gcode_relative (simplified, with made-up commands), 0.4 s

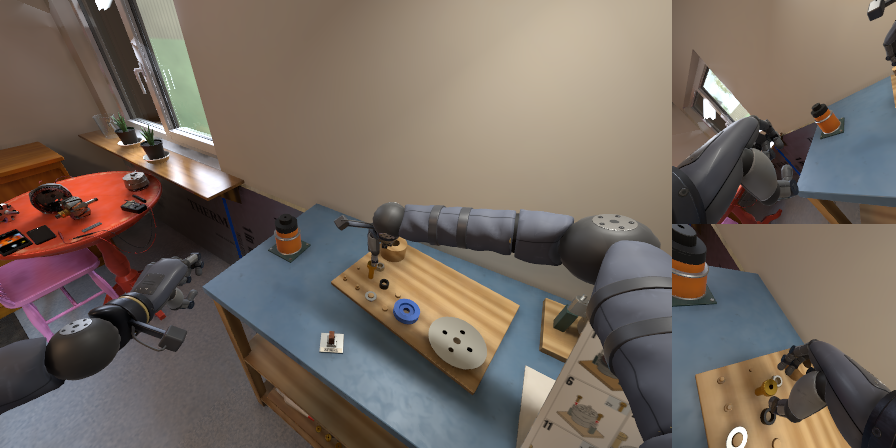R 662 -169 102, 0 0 -100, 98 -19 0, 41, tips 15 18 124, 24 74 125, 6 75 126, -10 40 66, -22 39 60. L 539 242 177, 56 -12 -82, -80 18 -57, 16, tips 17 -25 106, 17 -68 108, 6 -44 74, -10 -40 66, -22 -39 60. Base. Camera 136 -9 617, 79 -8 -60, -10 -99 0

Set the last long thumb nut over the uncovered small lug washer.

T1 G91 G1 X-1.1 Y0.4 Z-19.8 A0.0 B0.1 C0.5 S40.7
T2 G91 G1 X0.0 Y0.0 Z0.0 A0.0 B0.0 C0.0 S15.8
